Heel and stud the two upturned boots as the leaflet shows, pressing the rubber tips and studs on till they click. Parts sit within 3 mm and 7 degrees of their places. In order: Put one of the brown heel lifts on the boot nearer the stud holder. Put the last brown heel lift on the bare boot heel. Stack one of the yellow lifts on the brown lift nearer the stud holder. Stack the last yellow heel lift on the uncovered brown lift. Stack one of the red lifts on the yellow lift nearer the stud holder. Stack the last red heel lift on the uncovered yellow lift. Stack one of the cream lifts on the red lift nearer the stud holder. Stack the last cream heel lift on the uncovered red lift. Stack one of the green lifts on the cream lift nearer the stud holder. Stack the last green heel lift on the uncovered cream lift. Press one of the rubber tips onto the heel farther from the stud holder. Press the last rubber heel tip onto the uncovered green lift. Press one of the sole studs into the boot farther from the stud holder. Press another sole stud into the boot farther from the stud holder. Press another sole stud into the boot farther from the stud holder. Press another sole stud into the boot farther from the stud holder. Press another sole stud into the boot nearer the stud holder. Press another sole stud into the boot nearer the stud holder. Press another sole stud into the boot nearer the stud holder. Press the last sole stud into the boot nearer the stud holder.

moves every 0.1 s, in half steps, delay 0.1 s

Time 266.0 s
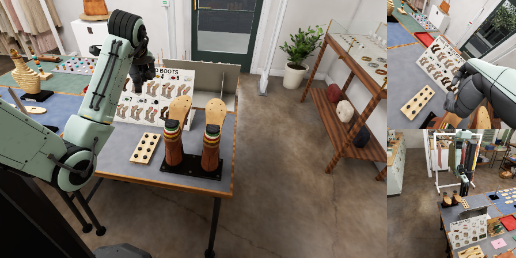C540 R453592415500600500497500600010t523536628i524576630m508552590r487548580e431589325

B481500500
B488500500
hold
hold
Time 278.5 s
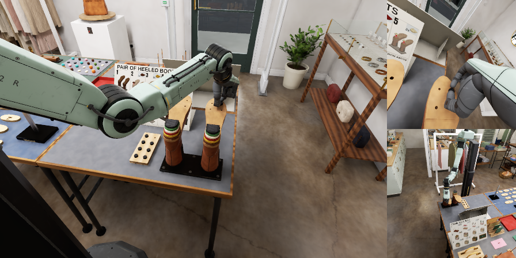C540 R529619432499600497550504586005t522538629i524569631m508554576r487551567e457567345

hold
R500504500t501504498i501496498
R500502500t500500501i500499500
R500498500t500499500i500501500
R500492500t500499500
R500480500t500498500i500502500
R496470499t500498500i500503500m500500501r500499501
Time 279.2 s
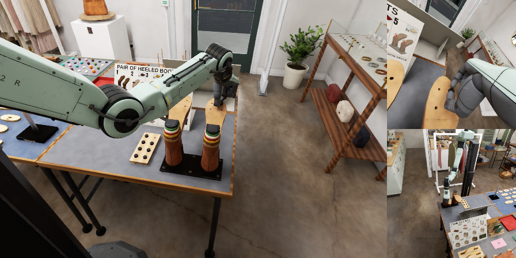C540 R529618432498600496550504586006t522537629i524569631m508554576r487551567e457567345

R482460498t500496500i499507500m500499506r500498506
R462454501t500499500m500500507r500499507
R430464503t500501500m500500507r500500508
R404478503m500500507r500499506
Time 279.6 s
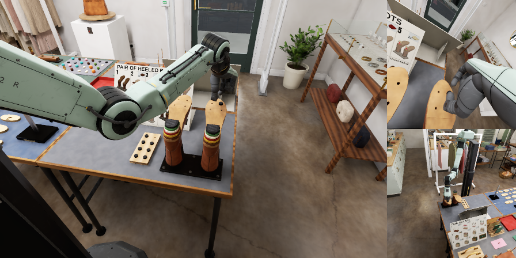C540 R524610432499600497550503586011t522534629i524576631m508553581r487550572e455569345

R391488502500500500500m500499506r500498505
R388492505502500500500r500499503
R388494505502500500500m500500502
R389492503502500500500
